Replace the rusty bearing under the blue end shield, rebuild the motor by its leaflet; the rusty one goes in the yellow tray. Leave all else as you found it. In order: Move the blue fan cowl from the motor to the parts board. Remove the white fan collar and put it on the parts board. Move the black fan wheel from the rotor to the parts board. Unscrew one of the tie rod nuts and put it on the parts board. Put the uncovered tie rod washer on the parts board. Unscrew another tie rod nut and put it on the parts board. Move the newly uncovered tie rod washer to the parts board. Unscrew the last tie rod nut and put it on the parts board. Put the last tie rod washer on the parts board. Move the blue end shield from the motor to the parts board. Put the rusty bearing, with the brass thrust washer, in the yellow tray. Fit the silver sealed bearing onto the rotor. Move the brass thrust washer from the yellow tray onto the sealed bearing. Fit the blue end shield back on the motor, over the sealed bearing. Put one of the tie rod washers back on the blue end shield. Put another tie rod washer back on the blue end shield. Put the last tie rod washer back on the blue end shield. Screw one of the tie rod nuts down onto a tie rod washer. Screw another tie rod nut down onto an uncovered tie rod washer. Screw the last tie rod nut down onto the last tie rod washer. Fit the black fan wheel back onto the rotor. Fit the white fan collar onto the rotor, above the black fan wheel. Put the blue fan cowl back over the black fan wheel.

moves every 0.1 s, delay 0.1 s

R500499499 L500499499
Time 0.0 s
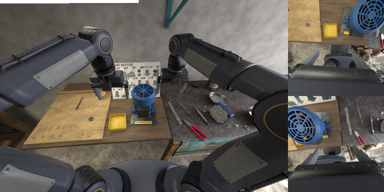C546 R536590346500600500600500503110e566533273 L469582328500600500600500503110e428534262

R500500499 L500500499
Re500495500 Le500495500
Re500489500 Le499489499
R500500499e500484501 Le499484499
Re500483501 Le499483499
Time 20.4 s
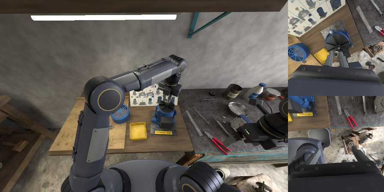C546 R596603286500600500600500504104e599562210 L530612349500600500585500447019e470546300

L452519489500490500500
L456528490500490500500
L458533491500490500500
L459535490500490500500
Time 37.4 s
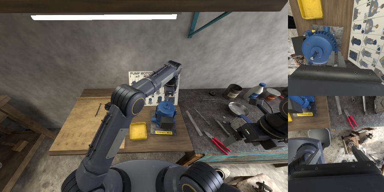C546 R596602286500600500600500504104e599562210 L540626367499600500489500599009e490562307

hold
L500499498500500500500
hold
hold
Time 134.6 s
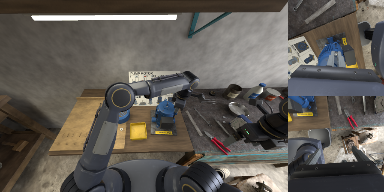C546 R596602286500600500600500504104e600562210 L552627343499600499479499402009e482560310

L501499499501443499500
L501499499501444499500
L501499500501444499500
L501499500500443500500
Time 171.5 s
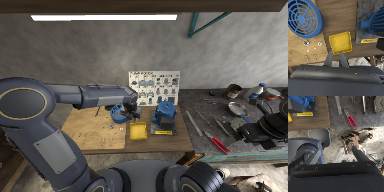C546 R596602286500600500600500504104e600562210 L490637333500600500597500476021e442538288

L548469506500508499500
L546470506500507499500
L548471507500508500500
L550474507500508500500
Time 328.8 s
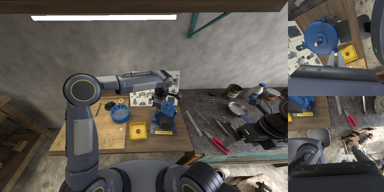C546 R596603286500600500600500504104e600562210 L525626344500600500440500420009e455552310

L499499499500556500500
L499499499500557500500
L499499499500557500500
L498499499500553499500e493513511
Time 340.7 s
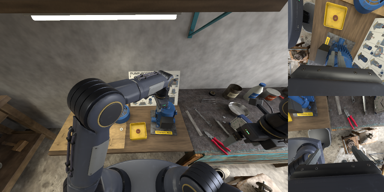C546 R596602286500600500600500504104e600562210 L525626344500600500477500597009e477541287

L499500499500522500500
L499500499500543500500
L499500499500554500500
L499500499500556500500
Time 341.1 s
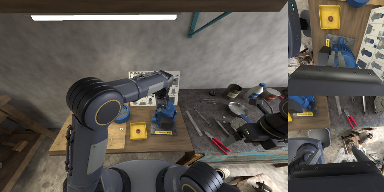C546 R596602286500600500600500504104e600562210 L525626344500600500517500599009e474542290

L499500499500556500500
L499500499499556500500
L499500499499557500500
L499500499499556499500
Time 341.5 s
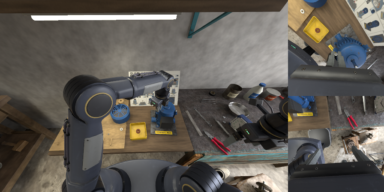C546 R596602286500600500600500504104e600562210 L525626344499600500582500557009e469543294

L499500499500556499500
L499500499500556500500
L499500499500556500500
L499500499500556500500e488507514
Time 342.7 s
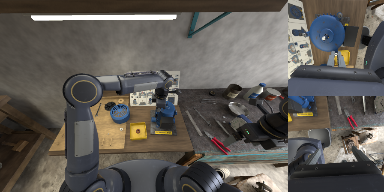C546 R596602286500600500600500504104e600562210 L525627344500600500475500403009e457551308

L498499499500555500500
L498499499500557500500
L498499499500556500500
L498499499500557500500
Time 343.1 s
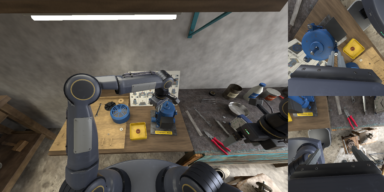C546 R596602286500600500600500504104e600562210 L525627343500600500413500450009e454554312

L498499499500557500500e493514513
L498499499500552500500
L499499499500533500500
L499499499500513500500
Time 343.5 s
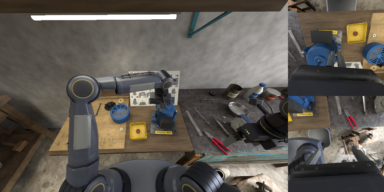C546 R596602286500600500600500504104e600562210 L525626343500600500403500524009e451559316

hold
hold
L498499499500500500510
L498499499500500500507
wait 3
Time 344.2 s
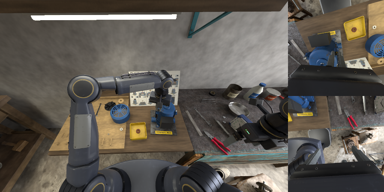C546 R596602286500600500600500504104e600562210 L525626344500600500404500529013e451559317

hold
L500500499500496500500
L500500499500478500500
L499499499500457500500
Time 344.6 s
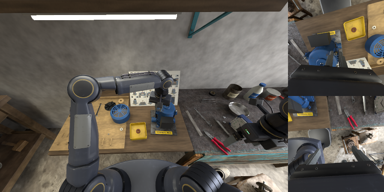C546 R596602286500600500600500504104e600562210 L525627344500600500403500524016e452558316

L499498499501446500500
L499499499500444500500
L499500499500444500500
L499499499500443500500
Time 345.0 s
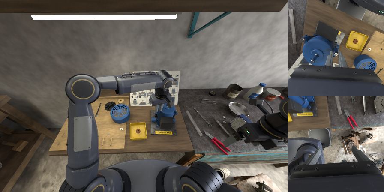C546 R596602286500600500600500504104e600562210 L525626344500600500413500450016e455554311

L499499498500444500500
L499499499500443500500e506492491
L499500499500445500500
L498499499500445500500
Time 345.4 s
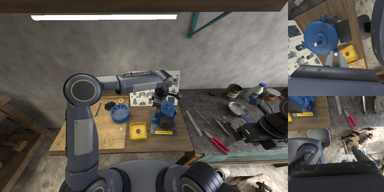C546 R596602286500600500600500504104e600562210 L525627344500600500475500403016e458550307

L498499499500443500500
L499499499500444500500
L499499499500445500500
L499499499500444500500
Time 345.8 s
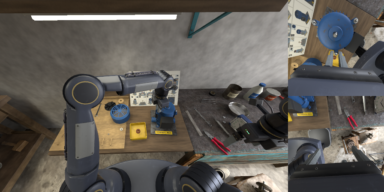C546 R596602286500600500600500504104e600562210 L525627344500600500553500415016e461547302

L499499499500443500500
L499499499500443500500
L499499499500445500500
L499500499500444500500
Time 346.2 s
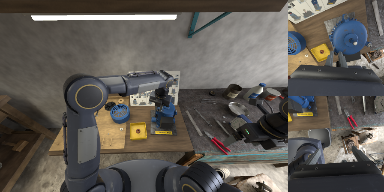C546 R596602286500600500600500504104e600562210 L525626344500600500598500480016e465544298

L499500499500444500500
L499500499500443500500
L498499499500444500500
L498499499500445500500e510498492
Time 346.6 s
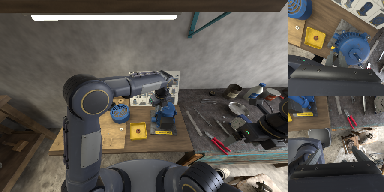C546 R596602286500600500600500504104e600562210 L525627344500600500588500548016e469543294

L499499499500445500500
L499500500500444500500
L500500499500443500500
L499499499500447500500
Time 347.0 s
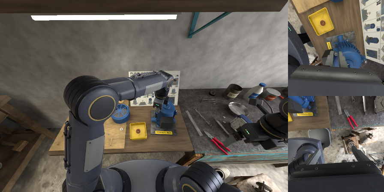C546 R596602286500600500600500504104e600562210 L524627344500600500517500599016e475542289

L499499499500466500500
L499499500500487500500
hold
L499499499500500500484
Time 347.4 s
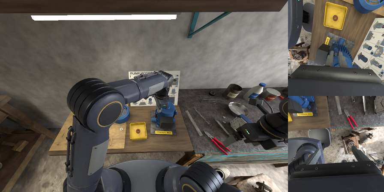C546 R596602286500600500600500504104e600562210 L525626344500600500476500597016e477541287

hold
hold
hold
hold
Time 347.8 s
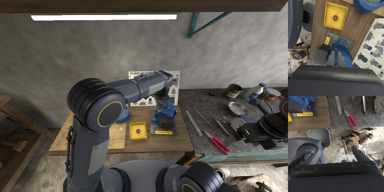C546 R596602286500600500600500504104e600562210 L525626344500600500476500597009e477541287

hold
L499500499501504500500
L499500499500523500500
L499500499500543500500
L499500499500554500500
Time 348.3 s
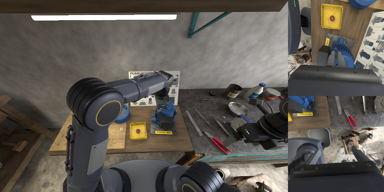C546 R596602286500600500600500504104e600562210 L525626344500600500507500600009e475542289

L499500499500556499500
L499500499499556500500
L499500499499556500500
L499500499500556500500
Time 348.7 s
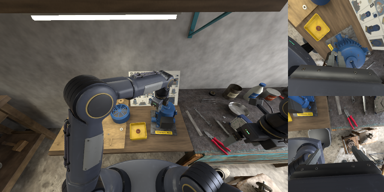C546 R596602286500600500600500504104e600562210 L525626344500600500577500564009e470543293

L499500499500556499500
L499500499500556500500
L499500499500555500500
L499500499500557500500
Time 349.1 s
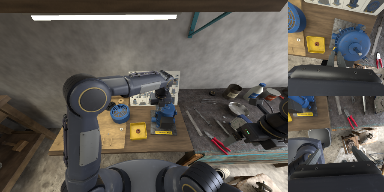C546 R596602286500600500600500504104e600562210 L525626344500600500599500490009e466544298

L499500499500557500500
L499500499500556500500
L498500499500556500500e488508514
L498500499499556500500
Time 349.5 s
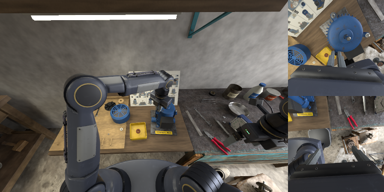C546 R596602286500600500600500504104e600562210 L525627344500600500561500421009e461547302

L498500499499556500500
L498499499500555500500
L498499499500555500500
L498499499500557500500
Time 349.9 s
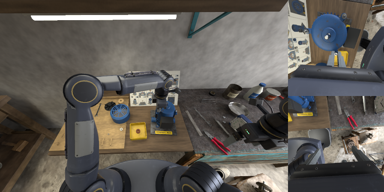C546 R596602286500600500600500504104e600562210 L525627344500600500485500401009e457550307

L498499499500555500500
L498499499500555500500
L498499499500556500500
L498499499500556500500
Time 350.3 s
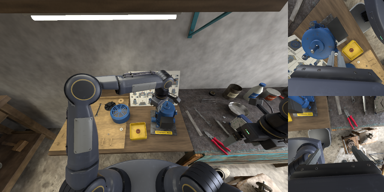C546 R596602286500600500600500504104e600562210 L525627344500600500418500442009e454554312

L499499499500556500500
L499499499500556500500
L499499499500553500500e493513512
L499500499500534500500
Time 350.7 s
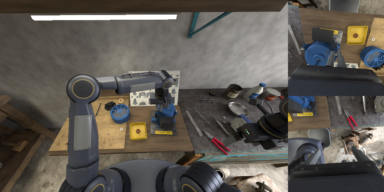C546 R596602286500600500600500504104e600562210 L525627344500600500401500517010e452558316

L498500499500514500500
hold
L498500499500500500500
L498500499500499500510
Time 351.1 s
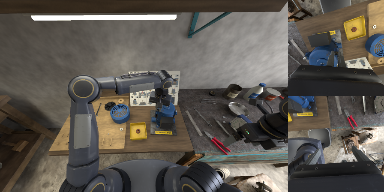C546 R596602286500600500600500504104e600562210 L525627344500600500404500529010e451559317

L498500499500499500508
hold
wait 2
L500499498
L500497498
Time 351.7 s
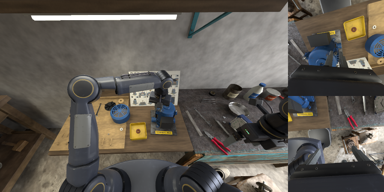C546 R596602286500600500600500504104e600562210 L524627344500600500404500528018e451559317

L499488498
L495480498500496500503
L478483495500478500500
L459493491500460500500
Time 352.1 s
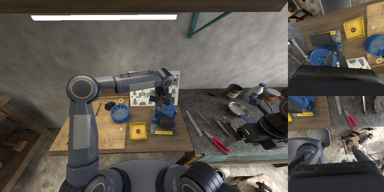C546 R596602286500600500600500504104e600562210 L523622343500600500403500524018e449556314

L449504489500448500500
L450513488500446500500
L453521489500446500500
L453525489500446500500
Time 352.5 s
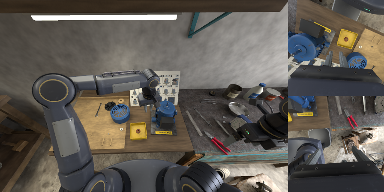C546 R596602286500600500600500504104e600562210 L504625339500600500412500453021e436547302

L452527489500444500500
L453527489499444500500
L453528489499444500500
L455528490500446500500
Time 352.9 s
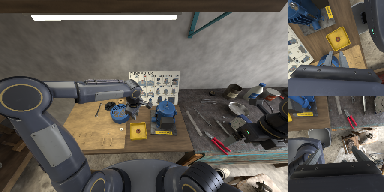C546 R596602286500600500600500504104e600562210 L485636335500600500472500404021e429542291

L454528490500445501500
L454528489500445501500
L453528489500445500500
L454527490500446500500
